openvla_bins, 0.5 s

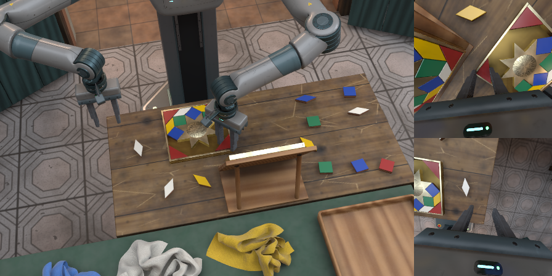R -318 -57 1736, 5 59 81, -98 17 -6, 57. L 66 18 1769, 5 59 80, -82 -44 37, 40. Base. Camera 1471, -5 -59 -81

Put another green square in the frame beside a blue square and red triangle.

128 128 128 128 128 128 113 148 116 122 128 121 119 113 128 128 128
